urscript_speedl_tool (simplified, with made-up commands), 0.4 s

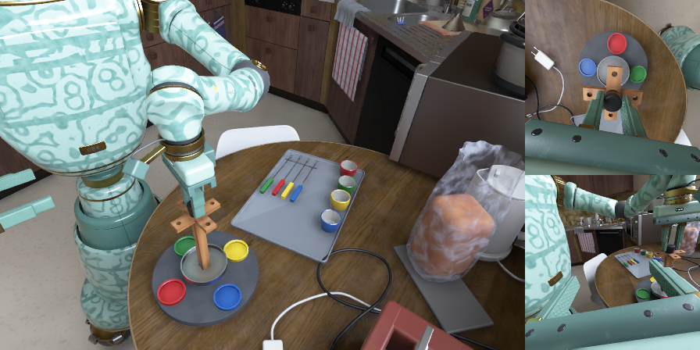R -390 386 420, 72 7 69, 69 -11 -71, 110. L -119 422 421, 1 100 -1, -57 1 82, 27. Base. Camera 648, 1 64 77, 100 -1 0

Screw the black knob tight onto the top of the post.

right: speedl(in_tool([0.000, 0.000, 0.000, 0.00, 0.00, 0.00]), a=5)
right: rq_move(0)
left: speedl(in_tool([0.000, 0.000, 0.000, 0.02, 0.01, 0.18]), a=5)
left: rq_move(217)
set_base([0.000, 0.000, 0.000])
